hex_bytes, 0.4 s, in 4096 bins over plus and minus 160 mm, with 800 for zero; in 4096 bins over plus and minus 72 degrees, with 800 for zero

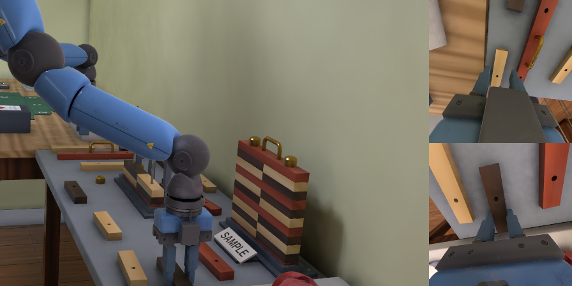R -21 501 1068, 0 100 0, 94 0 35, 29. L -367 446 1933, 1 100 0, 35 0 -94, 44. Base. Camera 520, 2 23 97, 100 -9 0

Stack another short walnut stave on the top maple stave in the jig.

83B81064C8007FF7C7FEB800800800800800800880800800800
